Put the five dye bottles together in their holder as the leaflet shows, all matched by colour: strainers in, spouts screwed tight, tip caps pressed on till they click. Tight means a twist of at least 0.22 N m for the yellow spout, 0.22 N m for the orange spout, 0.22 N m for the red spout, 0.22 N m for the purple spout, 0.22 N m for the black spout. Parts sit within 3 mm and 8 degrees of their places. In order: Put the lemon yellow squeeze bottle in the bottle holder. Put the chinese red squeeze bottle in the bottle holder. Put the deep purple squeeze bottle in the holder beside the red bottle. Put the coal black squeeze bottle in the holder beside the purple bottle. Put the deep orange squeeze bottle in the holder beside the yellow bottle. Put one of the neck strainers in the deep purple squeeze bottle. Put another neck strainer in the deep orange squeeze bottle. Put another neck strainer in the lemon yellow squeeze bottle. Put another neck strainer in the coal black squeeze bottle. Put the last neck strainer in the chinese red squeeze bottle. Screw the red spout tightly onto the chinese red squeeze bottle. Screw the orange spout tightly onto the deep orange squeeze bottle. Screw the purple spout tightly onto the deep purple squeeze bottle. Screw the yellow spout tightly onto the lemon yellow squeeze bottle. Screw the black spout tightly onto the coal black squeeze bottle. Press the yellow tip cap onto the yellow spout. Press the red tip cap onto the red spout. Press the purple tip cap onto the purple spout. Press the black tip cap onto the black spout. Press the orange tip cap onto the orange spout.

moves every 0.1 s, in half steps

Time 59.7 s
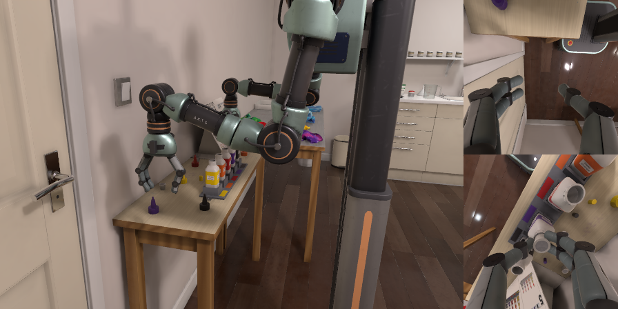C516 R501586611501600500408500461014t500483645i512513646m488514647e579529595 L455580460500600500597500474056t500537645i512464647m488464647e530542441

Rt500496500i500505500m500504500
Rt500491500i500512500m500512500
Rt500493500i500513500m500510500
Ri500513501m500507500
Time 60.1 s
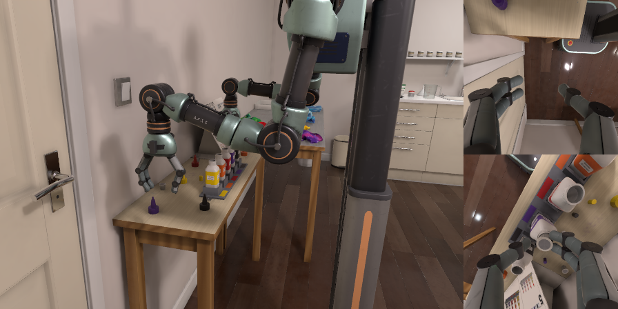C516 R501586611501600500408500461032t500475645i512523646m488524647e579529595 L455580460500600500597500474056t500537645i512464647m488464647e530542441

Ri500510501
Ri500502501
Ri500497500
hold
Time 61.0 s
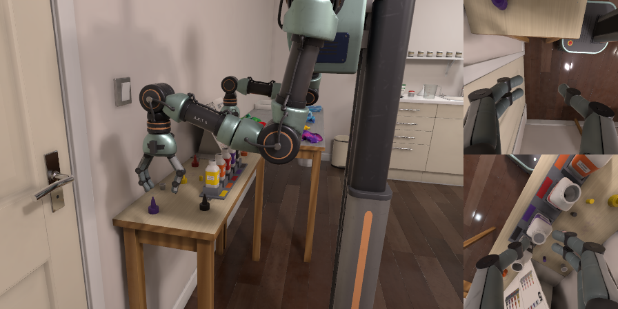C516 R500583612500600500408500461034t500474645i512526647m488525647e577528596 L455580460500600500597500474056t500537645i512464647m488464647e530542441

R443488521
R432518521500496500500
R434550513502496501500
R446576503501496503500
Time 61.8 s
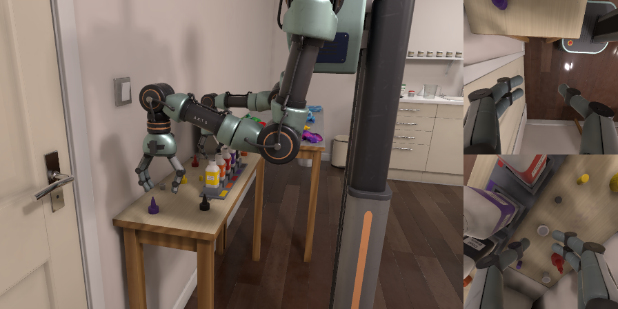C516 R480604615501600499410500457034t500474645i512526647m488525647e551533584 L455580460500600500597500474056t500537645i512464647m488464647e530542441

R498528495501500503500
R502512496
R503504497
hold
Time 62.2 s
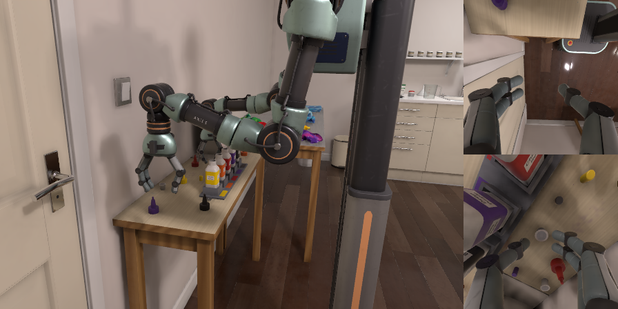C516 R479609615500600500410500457034t500474645i512526647m488525647e550533583 L455580460500600500597500474056t500537645i512464647m488464647e530542441

R503498499
hold
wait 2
R502498501
hold
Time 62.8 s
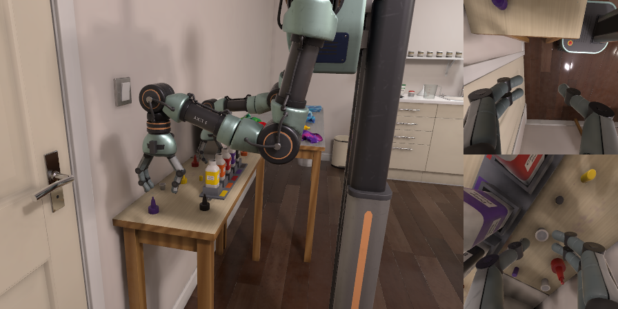C516 R479609615500600500410500457034t500474645i512526647m488525647e551533583 L455580460500600500597500474056t500537645i512464647m488464647e530542441

hold
hold
R501508498
R501518498
R501530498
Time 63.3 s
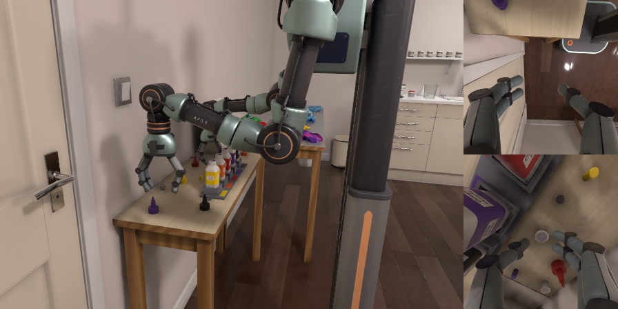C516 R479611615500600500410500457034t500474645i512526647m488525647e550533582 L455580460500600500597500474056t500537645i512464647m488464647e530542441

R500534500
R501528498
R501516498
R501506498
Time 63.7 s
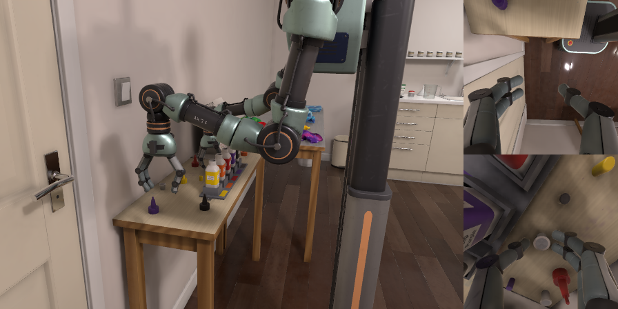C516 R479617615500600500410500457034t500474645i512526647m488525647e547532581 L455580460500600500597500474056t500537645i512464647m488464647e530542441

R501500498
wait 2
Rt500505500i500495500m500494500
R503500499
Ri500495500m500494500
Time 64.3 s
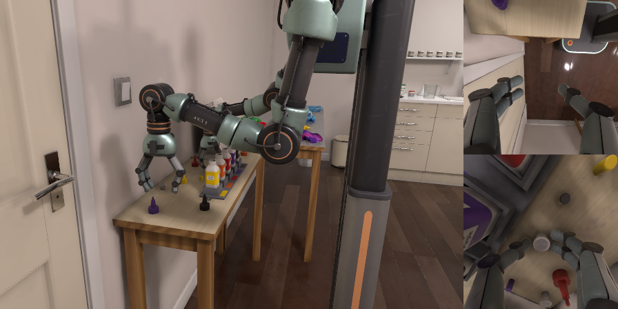C516 R479618615500600500410500457028t500477645i512523647m488522647e546532581 L455580460500600500597500474056t500537645i512464647m488464647e530542441

Rt500505500i500495500m500494499
Rt500505500i500495500m500494500
Ri500495500m500494500
Rt500505500i500495500m500495500
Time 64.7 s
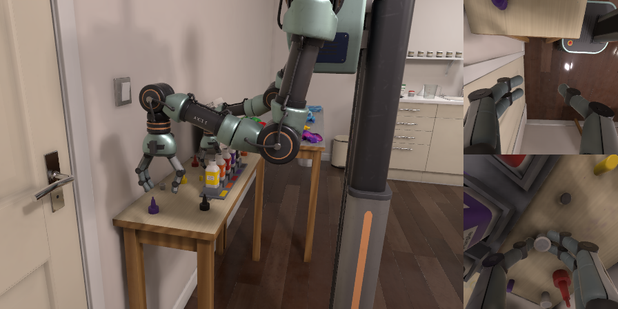C516 R479618615500600500410500457017t500483645i512517647m488515647e546532581 L455580460500600500597500474056t500537645i512464647m488464647e530542441

Rt500505500i500495500m500494500
Rt500499500i500498500m500499500
R501496498t500503498i500497498m500496498
R502484496t500508496i500494497m500494497
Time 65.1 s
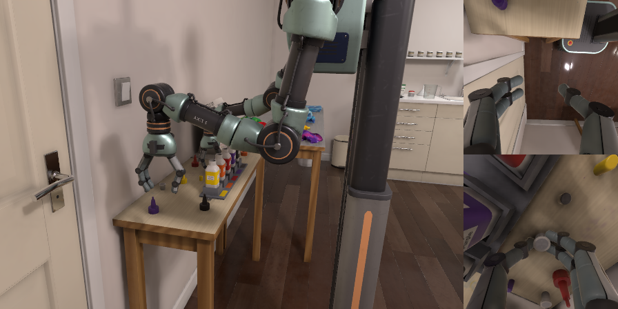C516 R479618615500600500410500457014t500483646i512515647m488513647e546532581 L455580460500600500597500474056t500537645i512464647m488464647e530542441

R502466496t500512495i500493497m500492496
R501440487500496500500m500493497
R498420473500492500500i500493498
R496412455500488500500t500509497
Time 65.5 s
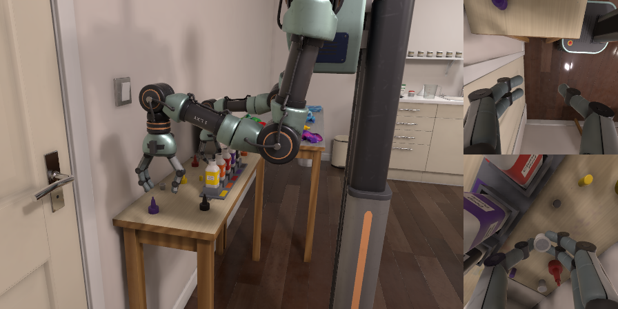C516 R478606612499600500411499454011t500485645i512515646m488512646e551534581 L455580460500600500597500474056t500537645i512464647m488464647e530542441

R496416439501486498500
R498426428501484498500
R503434421500484500500
R513442414498484499500
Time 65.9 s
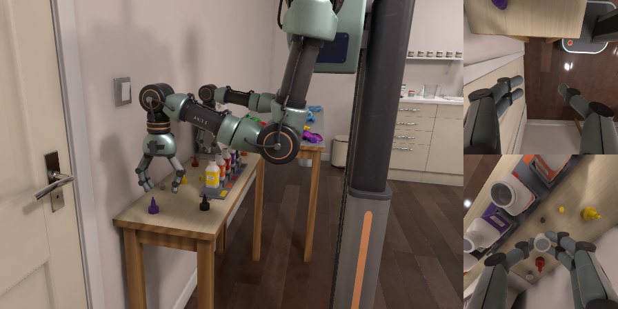C516 R478590598499600501417500444011t500485645i512515646m488512646e555537575 L455580460500600500597500474056t500537645i512464647m488464647e530542441

R523450410498484499500
R533462412498486499500
R541474415501490498500
R542486427501494498500
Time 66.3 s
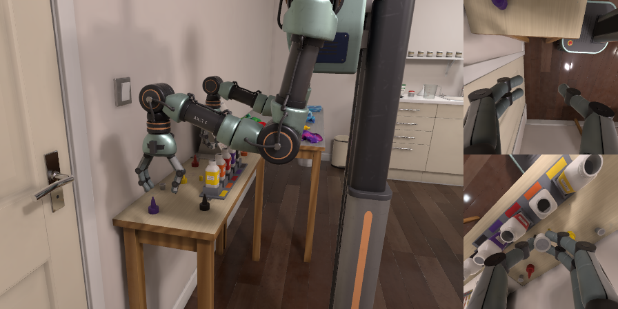C516 R484582579499600500423500436011t500485645i512515646m488512646e560541560 L455580460500600500597500474056t500537645i512464647m488464647e530542441

R538496442498496499500
R527502463
R517502481
R508500492
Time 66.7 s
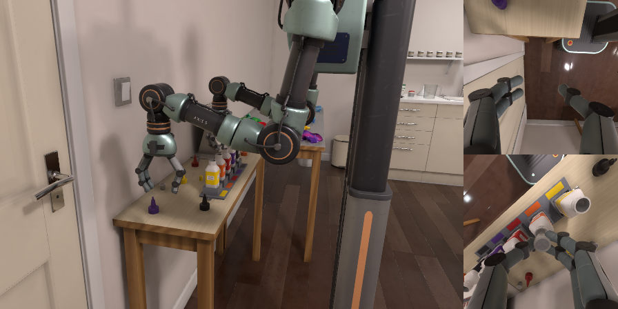C516 R490582570500600500424500435011t500485645i512515646m488512646e565543551 L455580460500600500597500474056t500537645i512464647m488464647e530542441

R504500495
hold
hold
hold
R502500501
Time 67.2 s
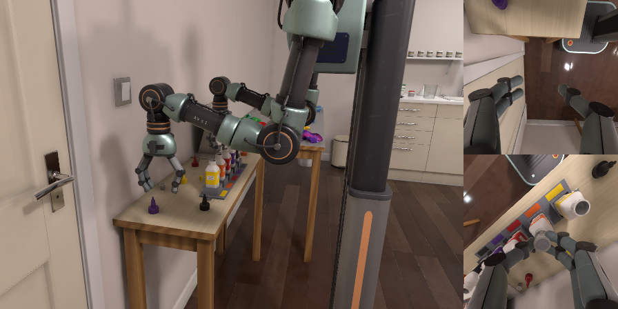C516 R491582570500600500424500435011t500485645i512515646m488512646e565543550 L455580460500600500597500474056t500537645i512464647m488464647e530542441

R499504502
R499506502
R500508500
R501508498502500501500
